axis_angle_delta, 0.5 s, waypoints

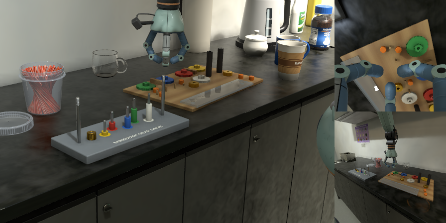R 487 145 92, 1 1 -100, 73 -68 0, 26, tips 0 -21 133, 18 10 132, -18 11 132. Base. Camera -505 1048 447, 69 -64 -34, -67 -74 3

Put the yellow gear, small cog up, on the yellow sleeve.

position: 8.8 -17.7 -1.5; rotation: -0.08 -0.02 1.00 8.4; gripper: 2.6; thumb: 0.0 0.0 -0.1; index: 0.0 0.0 0.0; middle: 0.0 0.0 0.0
base: 0.0 0.0 0.0
